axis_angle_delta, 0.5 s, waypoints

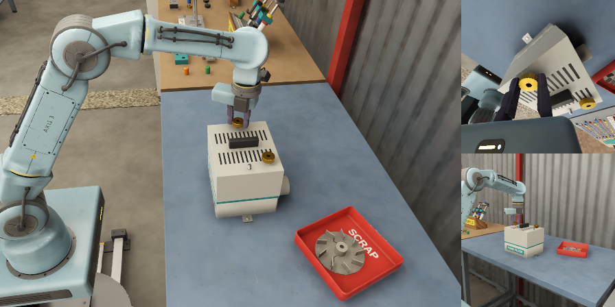R 593 110 167, 0 0 -100, 89 -46 0, 28. Base. Camera 437 -581 715, 13 72 -68, 99 -15 3

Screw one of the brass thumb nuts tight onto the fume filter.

position: -1.1 -0.8 -0.3; rotation: 0.00 0.01 -1.00 60.2; gripper: 0.1
base: 0.0 0.0 0.0
